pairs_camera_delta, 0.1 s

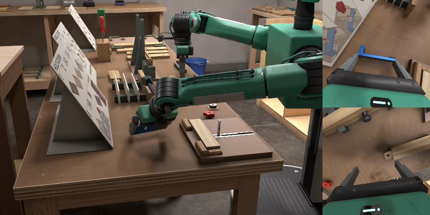R 87 -147 1528, 1 93 36, 3 -36 93, 110. L -39 64 1142, -28 48 83, 90 -16 40, 103. Base. Camera 503, -1 -93 -36

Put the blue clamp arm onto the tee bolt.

R: position x=+0 y=+0 z=+0 rotation rx=+0.0 ry=+0.0 rz=+0.0 | L: position x=+6 y=-39 z=-18 rotation rx=-2.3 ry=-4.2 rz=-2.9 grip=-11 | base forward=+0 left=+0 turn_left=+0.0
